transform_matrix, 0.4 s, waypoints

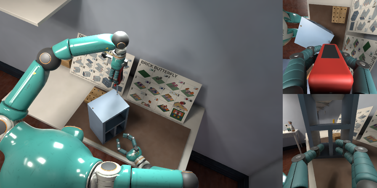R 322 -175 106, 45 89 -1, 89 -45 1, 30, tips 0 -24 145, 12 23 146, -12 23 146. L 471 -54 427, 0 0 -100, 100 1 0, 35, tips 0 25 144, 12 -27 146, -12 -27 145. Base. Camera -184 -345 1284, 58 13 -80, 40 -91 13
right matrix: -0.003 0.894 0.447 0.322 0.009 -0.447 0.894 -0.175 1.000 0.006 -0.007 0.106; gripper: 0.030; thumb: 0.000 -0.024 0.145; index: 0.012 0.023 0.146; middle: -0.012 0.023 0.146
left matrix: -0.010 1.000 -0.001 0.471 1.000 0.010 0.001 -0.054 0.001 -0.001 -1.000 0.427; gripper: 0.035; thumb: 0.000 0.025 0.144; index: 0.012 -0.027 0.146; middle: -0.012 -0.027 0.145
base: 0.000 0.000 0.000

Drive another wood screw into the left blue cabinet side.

right matrix: -0.002 0.894 0.447 0.323 0.009 -0.447 0.894 -0.175 1.000 0.006 -0.007 0.106
left matrix: 0.004 1.000 -0.010 0.472 1.000 -0.004 0.008 -0.055 0.008 -0.010 -1.000 0.416; gripper: 0.020; thumb: 0.000 -0.010 0.127; index: 0.012 0.003 0.134; middle: -0.012 0.002 0.135
